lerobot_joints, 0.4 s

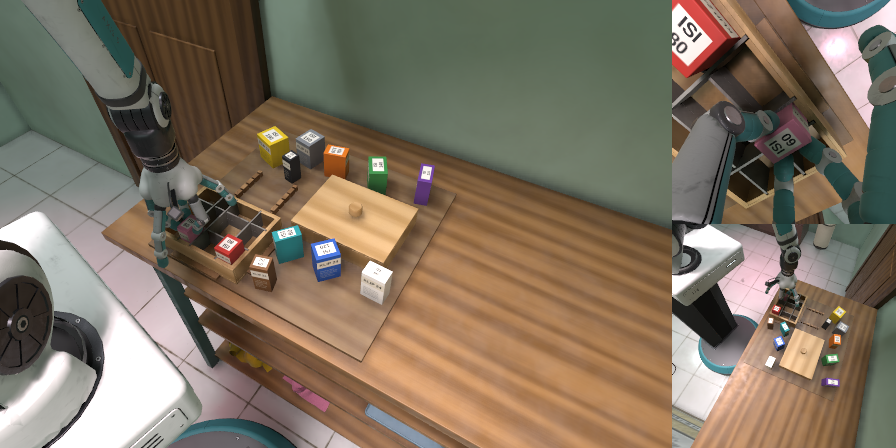R joints -44 32 127 -3 22 -53, 350 275 84, 0 -3 -100, -18 98 -3, 26, tips 0 -20 146, 89 -29 145, 12 17 146, -13 18 145, -89 -29 145. Torso joints 752. Base. Camera 149 -304 685, 48 46 -75, 68 -73 -1
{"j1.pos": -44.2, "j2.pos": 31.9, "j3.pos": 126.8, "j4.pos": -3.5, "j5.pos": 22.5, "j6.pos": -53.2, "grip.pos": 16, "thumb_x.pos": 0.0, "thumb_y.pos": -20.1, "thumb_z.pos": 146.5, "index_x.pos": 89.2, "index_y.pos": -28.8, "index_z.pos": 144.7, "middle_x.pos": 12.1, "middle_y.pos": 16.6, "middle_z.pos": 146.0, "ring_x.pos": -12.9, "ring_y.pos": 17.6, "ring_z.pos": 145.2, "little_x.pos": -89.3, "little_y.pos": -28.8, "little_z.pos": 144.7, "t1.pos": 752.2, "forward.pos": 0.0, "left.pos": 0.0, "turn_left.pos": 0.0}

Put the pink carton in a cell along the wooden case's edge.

{"j1.pos": -44.1, "j2.pos": 32.0, "j3.pos": 126.8, "j4.pos": -3.5, "j5.pos": 22.3, "j6.pos": -53.2, "grip.pos": 16, "thumb_x.pos": 0.0, "thumb_y.pos": -21.3, "thumb_z.pos": 146.5, "index_x.pos": 89.3, "index_y.pos": -28.8, "index_z.pos": 144.6, "middle_x.pos": 12.2, "middle_y.pos": 17.6, "middle_z.pos": 146.0, "ring_x.pos": -13.0, "ring_y.pos": 18.7, "ring_z.pos": 145.3, "little_x.pos": -89.4, "little_y.pos": -28.8, "little_z.pos": 144.6, "t1.pos": 752.2, "forward.pos": 0.0, "left.pos": 0.0, "turn_left.pos": 0.0}
